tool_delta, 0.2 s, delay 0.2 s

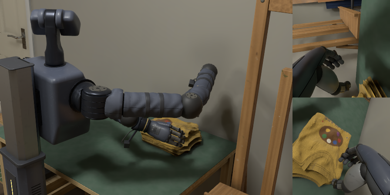R 229 711 1559, 15 98 -13, -71 20 68, 48, tips 15 15 124, 21 78 125, 4 78 125, -13 78 122, -28 80 109. L 143 759 1375, 70 54 47, -62 13 77, 47, tips 15 -16 124, 21 -78 125, 4 -78 126, -12 -78 121, -28 -80 109. Base. Camera 858, 1 38 93, 100 -3 0

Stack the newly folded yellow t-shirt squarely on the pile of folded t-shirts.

R501501501501500499499t500499500i500500500m500501500r500500500l500500500 L499502500500501496499t500500500i500500500m500500499r500500500l500500500
